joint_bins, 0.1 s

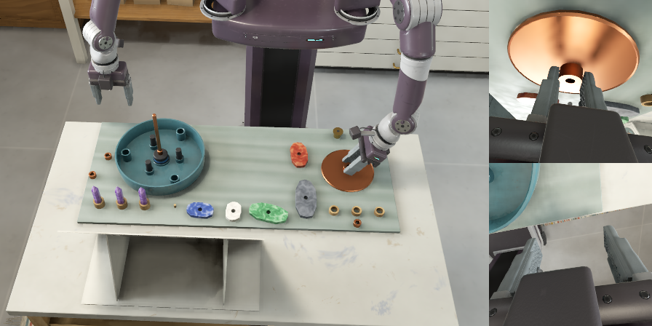R joints 54 29 31 97 -1 23 -52, 266 -485 861, 0 0 -100, -1 -100 0, 77. L joints 15 49 32 87 55 33 24, 408 177 776, -1 -47 -88, 100 0 -1, 28. Torso joints 706. Base. Camera 1348 -105 1972, -62 -1 -79, -3 100 2

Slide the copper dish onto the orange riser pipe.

128 128 128 128 128 128 128 210 122 122 128 133 131 128 132 0 128 128 128 128
